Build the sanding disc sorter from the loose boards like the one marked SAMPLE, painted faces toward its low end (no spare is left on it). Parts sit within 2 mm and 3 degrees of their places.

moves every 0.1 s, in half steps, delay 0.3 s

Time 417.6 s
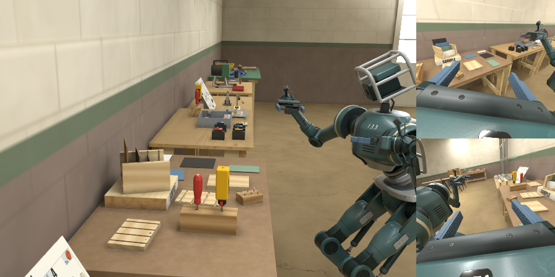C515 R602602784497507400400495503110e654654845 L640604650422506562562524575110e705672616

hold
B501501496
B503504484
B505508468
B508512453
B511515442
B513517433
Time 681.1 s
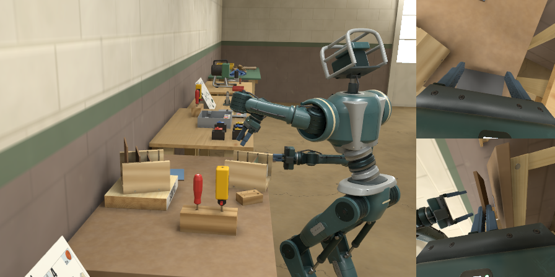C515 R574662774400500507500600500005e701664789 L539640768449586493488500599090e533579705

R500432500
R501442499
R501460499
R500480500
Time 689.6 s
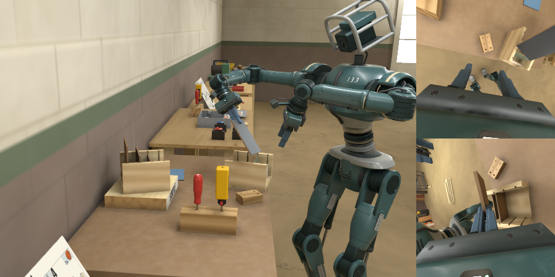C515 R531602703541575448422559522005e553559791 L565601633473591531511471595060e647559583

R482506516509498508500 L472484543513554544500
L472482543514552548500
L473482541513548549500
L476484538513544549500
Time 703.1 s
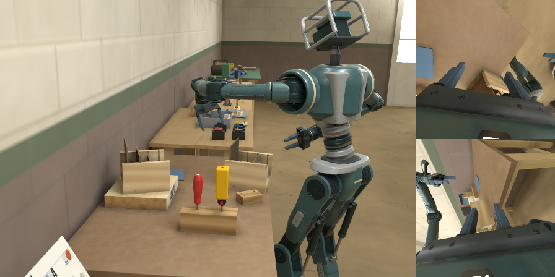C515 R596647782408527472521595523036e711593805 L505620762532595497594469517090e506566691

R494526466482522521500 L406544444485450538500
R497516480490512513500 L405544442492448540500
R499508490496504507500 L406544444499448541500
L409542447504448544500
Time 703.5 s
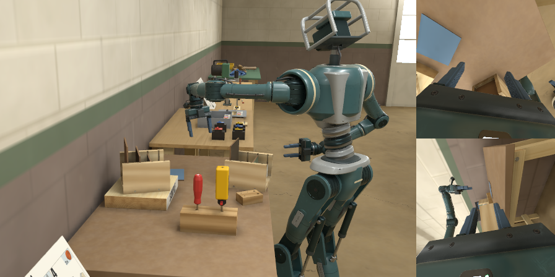C515 R594654773401505487504600503036e713612788 L488628753513599491588493546090e505565688

R501500499500500500500 L411540448509446542500
L415538452514448542500
R500500500 L415536452519448541500
L418536452523448540500
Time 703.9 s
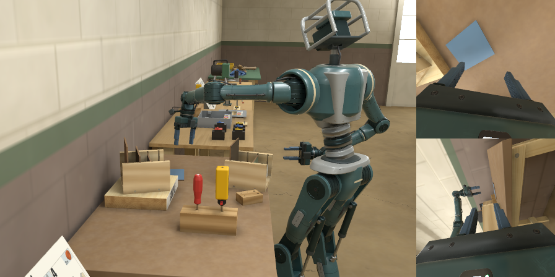C515 R594656771400500491500600500036e712616782 L468637742486599491562515577090e504566680

L419532454526450540500
L426534458526454537500
L433538462523460531500
L448544473517472523500
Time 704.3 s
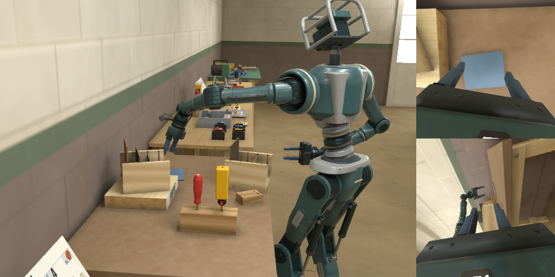C515 R594655771400500491500600500036e713616782 L450645732461592496523514596090e504569672

L465552485510484513500e501524524
L477550492504492507500e504522524
L486536497
L493522499500500500500
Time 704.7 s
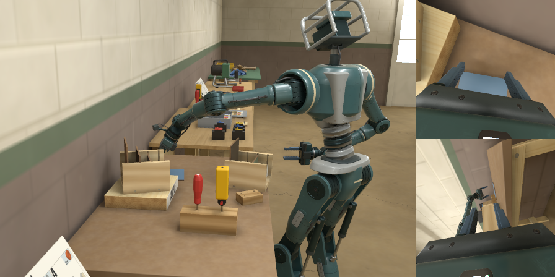C515 R594655771400500491500600500036e713616782 L437654725445584497496501600090e505575670

hold
hold
hold
L501508507
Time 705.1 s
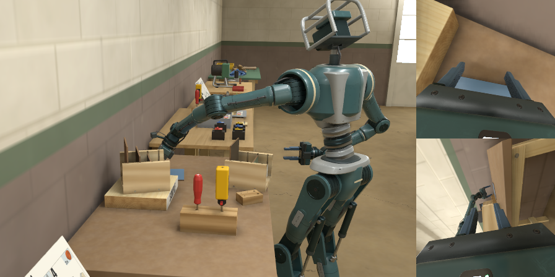C515 R594655771400500491500600500036e713616782 L434661725444583497494500600090e505579674

L503518514
L504528518500502500500
L503532517
L503530511
L507522504
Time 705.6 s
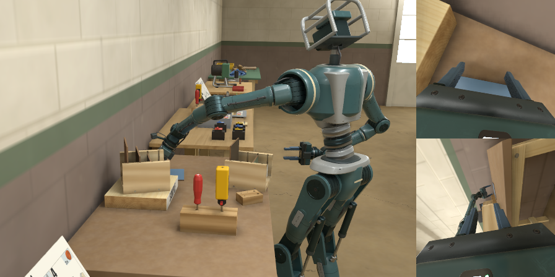C515 R594655771400500491500600500036e713616782 L435663726444583497494500600090e506580676

L521510496500492500500
L540506491499484499500
L559506488499476496500
L575506490500470494500
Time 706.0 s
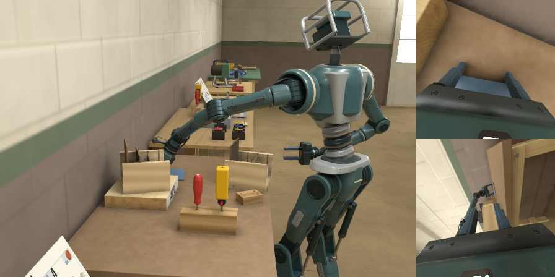C515 R594655771400500491500600500036e713616782 L436668729444583497495500600090e507584680

L581506495500470492500
L583506504501472490500
L582506511500474492500
L579506514501474493500e500498514
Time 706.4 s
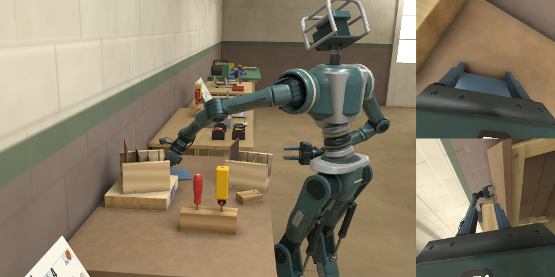C515 R594656771400500491500600500036e713616782 L446668727445583489478499598090e506582677

L582506520501474493500
L582506522501474493500
L581506527503476492500
L578506529503478492500
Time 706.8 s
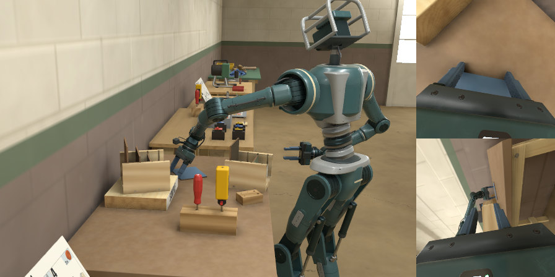C515 R594655771400500491500600500036e713616782 L461669728452585479459499591090e506582678

L575506538503484492500
L571508545503492492500
L567508552503502492500
L562508556503512492500
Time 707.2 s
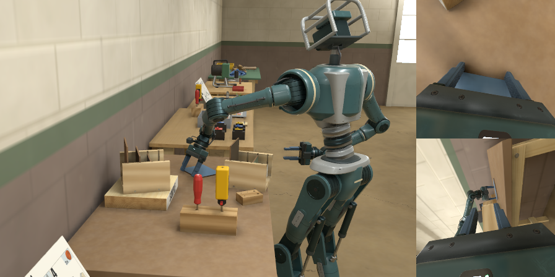C515 R594655771400500491500600500036e713616782 L477669732459587473443499582090e507583682

L554508562503528492500
L550508566503540492500e507498533
L555508566503544492500
L561508561501542490500
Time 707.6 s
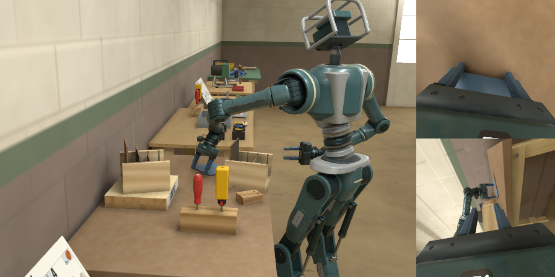C515 R594655771400500491500600500036e713616782 L490669742462589474442499581090e509586689

L568508551501536490500
L574508542500528492500
L581508535500520492500
L581508527500512492500
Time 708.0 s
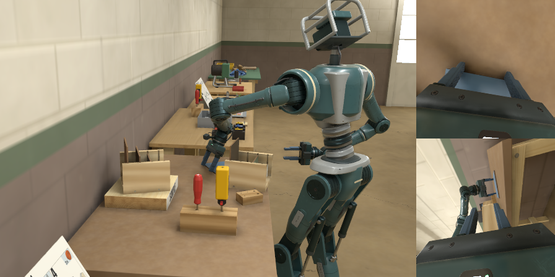C515 R594655771400500491500600500036e713616782 L500669754460591486466499594089e510585695

L582508520499508490500
L586508518500504489500
L586510518e517510531
L589510518499504490500
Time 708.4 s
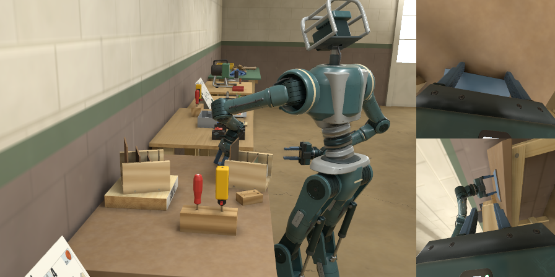C515 R594655771400500491500600500036e713616782 L514669761461592492478499598090e513587700

L581510515500502492500
L581510515501502490500
L569510510500498492500
L559510505500494492500
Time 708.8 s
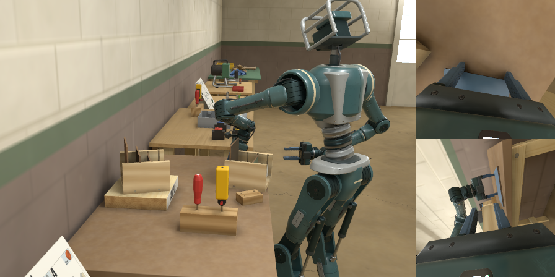C515 R594655771400500491500600500036e713617782 L530669764465593493479499598090e516589706

L548510503500492492500
L540508500499492493500
L524498499
L510484496
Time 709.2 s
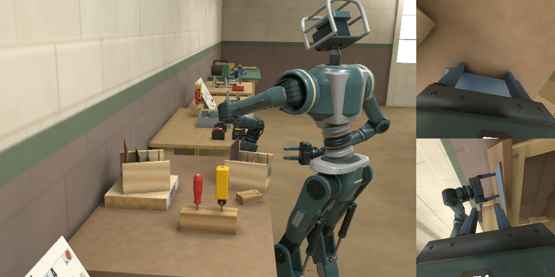C515 R594655771400500491500600500036e713617782 L542669766467594493477499597090e520592711

L497452497
L497424500500500497500
L503406503
L507400504e484446504
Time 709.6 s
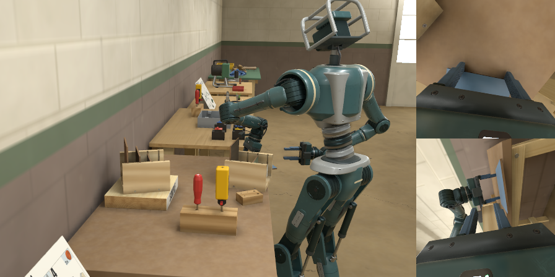C515 R594656771400500491500600500036e713617782 L546667766470595491473500596090e521592712

L507412504e489452506
L506434503500500500500
L503468500
L500490500
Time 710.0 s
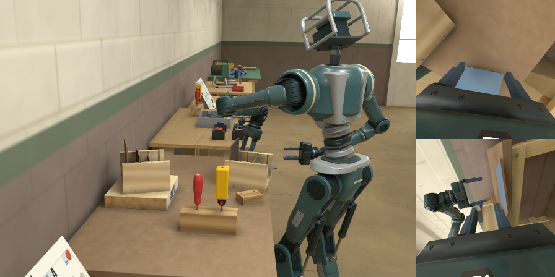C515 R594655771400500491500600500036e713616782 L547649766471595492473500596090e517583711

hold
hold
R492514497
R480530494
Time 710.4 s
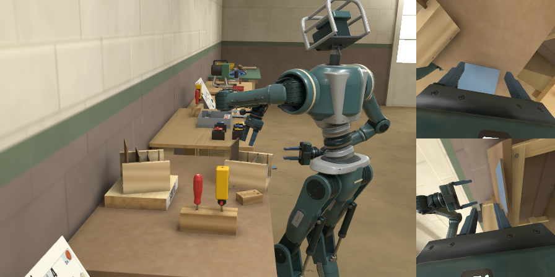C515 R594655771400500491500600500036e713616782 L547640766471595492473500596090e516579712

R467548490500502500500
R459560490
R453556490500502500500
R452540492
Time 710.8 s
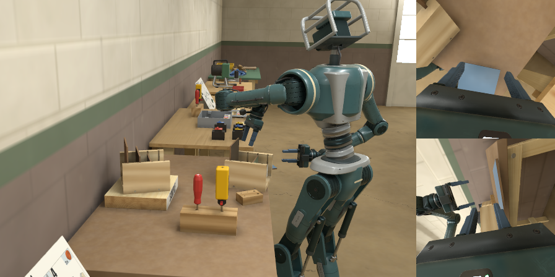C515 R591660770400500491500600500036e710619781 L547640766471595492473500596090e516579712

R453522493
R453510496
R463504497
R475502497
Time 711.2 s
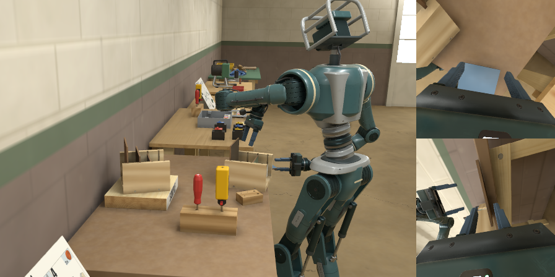C515 R581670768400499492499600500036e700628777 L547640766471595492473500596090e516579712

R487502499
hold
R500500500
hold
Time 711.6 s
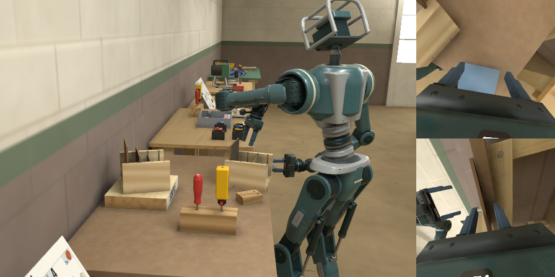C515 R574671768400500492500600500036e693631776 L547640766471595492473500596090e516579712

R500500500500500500464
hold
hold
hold
hold
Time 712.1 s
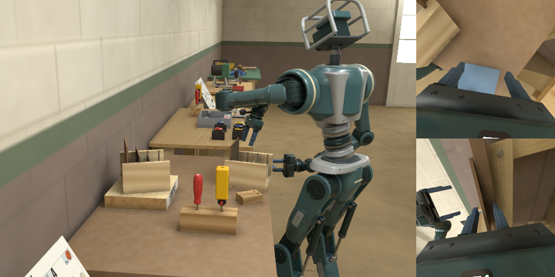C515 R574671768400500492500600500027e693631776 L547640766471595492473500596090e516579712

hold
hold
hold
R501494501
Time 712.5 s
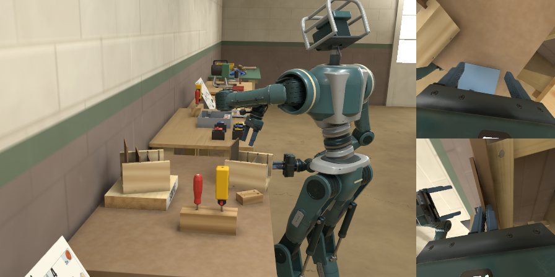C515 R574670768400500492500600500005e693631776 L547640766471595492473500596090e516579712

R501486501
R500470500
R499460499
R500462500
R500474500
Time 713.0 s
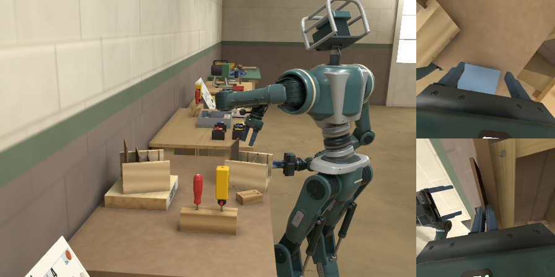C515 R574669768400500492500600500005e693631776 L547640766471595492473500596090e516579712

R500486500
hold
hold
hold
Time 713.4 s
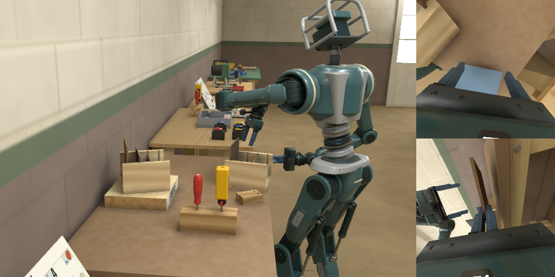C515 R574662768400500492500600500005e696629776 L547640766471595492473500596090e516579712

R500488500 L500490500
R500474500 L500478500
R500450500 L500458500
R500428500 L501440501
R500410500 L501430501e494444506
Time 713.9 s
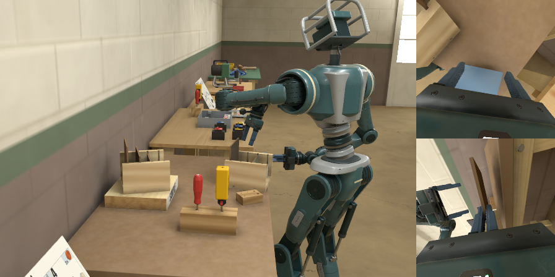C515 R574660768400500492500600500005e697629776 L547639766471595492473500596090e516579712

R500402500 L500430500e494438503
R500400500 L500446500e497448503
R500402500 L500468500e499468501
R501408501 L500486500e500484503
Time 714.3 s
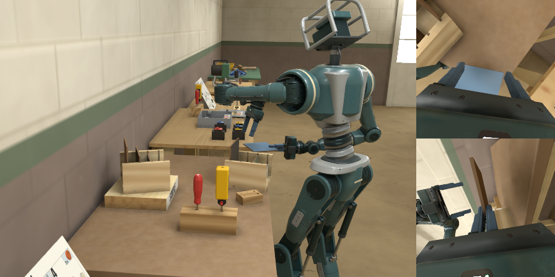C515 R574645768400500492500600500005e701627777 L547626766471595492473500596090e515572712

R501414501
R501438499
R499454499
R499468499
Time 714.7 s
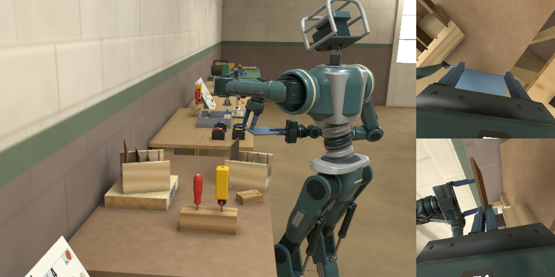C515 R574624768400500492500600500005e704626776 L547620766471595492473500596090e515564713

hold
R499486499
hold
B500500501
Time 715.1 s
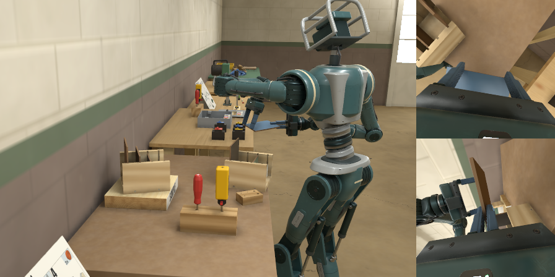C515 R574618768400505493505600501007e703626776 L547619766471595492473500596090e515563713

B497501507
B492504517
R500488497 B486506531
B480508543
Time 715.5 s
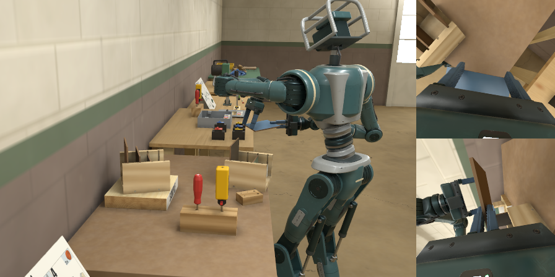C515 R574618768400504492504600501008e703626776 L547619766471595491473500596090e515563713

R500490497 B475510554
B471511563
B468512570
B465513576
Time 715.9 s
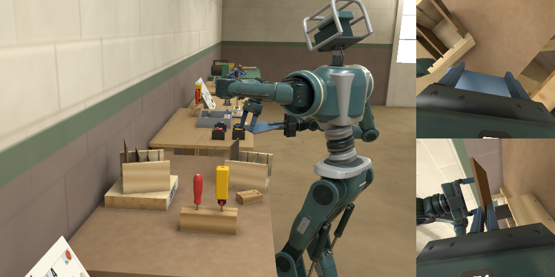C515 R570618755402504482504600501008e699626776 L543619750472595488464501593090e516563698

B465513577
B465513577
B466513575
B467513571
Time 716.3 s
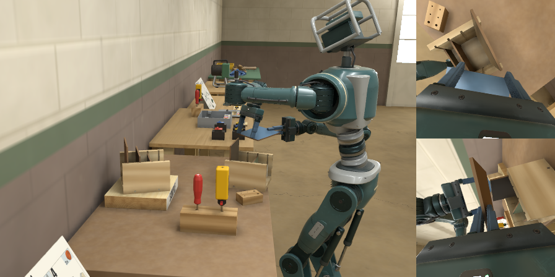C515 R566618727407504462504600502008e688627775 L541619716475595483445501583090e525563661

B470511565
B474510557
B479508547
L499510501 B484507535
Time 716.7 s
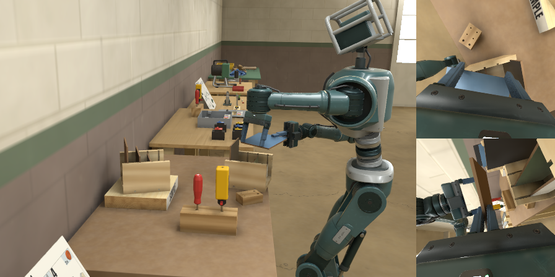C515 R568618697418504443503600503008e676627770 L546619682479595478428500569090e542563623

B490504523
hold
hold
hold
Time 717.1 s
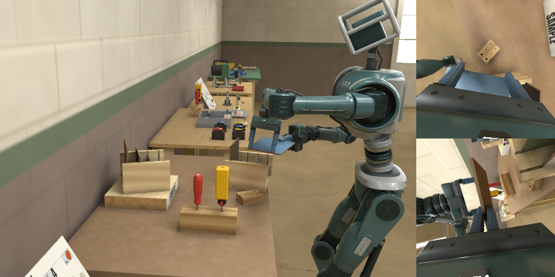C515 R572617680426504433503600503008e669627766 L552619662482595475420500560090e558563602

R500492497490500507500
hold
hold
R500492500493498507500
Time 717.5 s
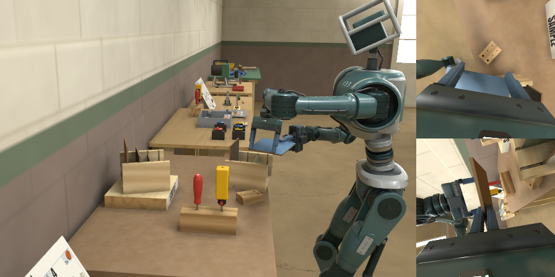C515 R572618680426504432503600503008e668627766 L552619662482595475419501559090e560563600

hold
R501492499492498509500
hold
hold
